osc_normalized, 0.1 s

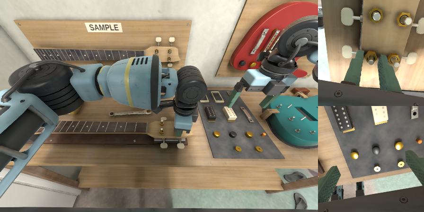R 479 -309 1018, 0 0 -100, -1 -100 0, 110. L 428 -73 928, 1 0 -100, 99 -13 1, 25. Base. Camera 199 0 1298, 69 0 -72, 1 -100 0

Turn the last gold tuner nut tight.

[0.000, 0.000, 0.000, 0.000, 0.000, 0.000, -0.98, 0.001, -0.003, 0.004, 0.006, -0.005, 0.341, 0.55, 0.000, 0.000, 0.000]
